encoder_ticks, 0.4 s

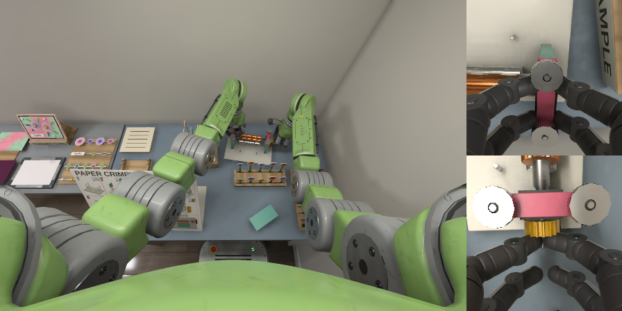R joints 6 25 7 65 149 117 145, 584 -213 79, 3 14 -99, 99 -16 1, 0, tips 18 -9 145, 18 8 144, -18 10 146, -18 -9 146. L joints -21 43 10 33 147 104 69, 618 -4 103, 0 0 -100, 16 99 0, 8, tips 19 14 145, 18 -10 145, -18 -11 145, -18 14 145. Torso joints 802. Base. Head 0 62. Camera 98 -2 850, 47 0 -88, 0 -100 0
2115,2329,2127,2785,3745,3382,3697,0,18,-9,145,18,8,144,-18,10,146,-18,-9,146,1813,2536,2159,2428,3724,3229,2832,8,19,14,145,18,-10,145,-18,-11,145,-18,14,145,802,0,0,2048,2048,2753

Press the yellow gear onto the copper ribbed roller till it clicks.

2103,2335,2121,2776,3754,3374,3710,5,19,-10,147,18,11,146,-18,11,146,-18,-9,145,1805,2547,2151,2422,3734,3220,2844,0,18,-21,122,18,36,106,-18,34,108,-18,-34,106,802,0,0,2048,2048,2753
